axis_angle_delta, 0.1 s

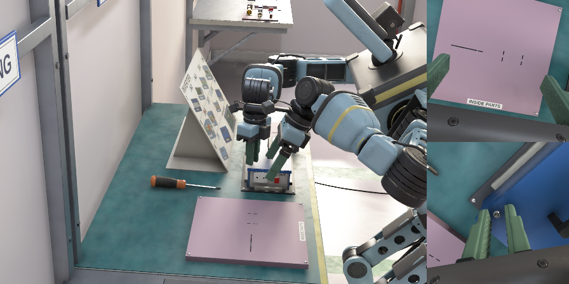R 482 87 71, 0 -1 -100, -50 -87 1, 18. L 436 346 186, 43 0 -90, 0 -100 0, 110. Base. Camera 482 1750 877, 6 -91 -41, -100 -8 3

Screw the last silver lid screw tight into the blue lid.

right position: 0.1 -0.1 0.0; rotation: 0.00 0.00 1.00 29.5
left position: 0.0 0.0 0.0
base: 0.0 0.0 0.0
